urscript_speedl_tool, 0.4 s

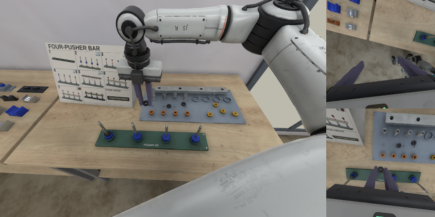R -69 339 320, 0 100 0, 99 0 -13, 24. L -526 224 74, 0 100 0, 94 0 34, 128. Base. Head -20 50. Camera 481, 0 77 64, 100 0 0

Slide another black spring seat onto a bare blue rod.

speedl(in_tool([-0.160, -0.044, -0.023, 0.00, 0.01, 0.52]), a=5) # right
rq_move(255) # right
speedl(in_tool([0.000, 0.000, 0.000, 0.00, 0.00, 0.00]), a=5) # left
rq_move(0) # left
set_base([0.000, 0.000, 0.000])
set_head([0.00, 0.00])
